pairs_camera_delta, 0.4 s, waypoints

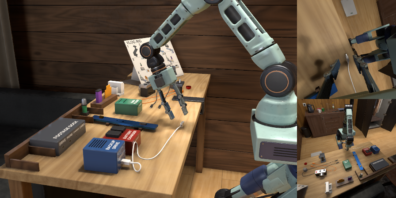R 121 54 1309, 41 91 11, 82 -31 -48, 52. Base. Camera 506, -1 -95 -30

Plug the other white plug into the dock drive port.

position x=+2 y=+1 z=+3 rotation rx=+0.3 ry=-0.4 rz=+0.0 | base forward=-1 left=+0 turn_left=+0.0
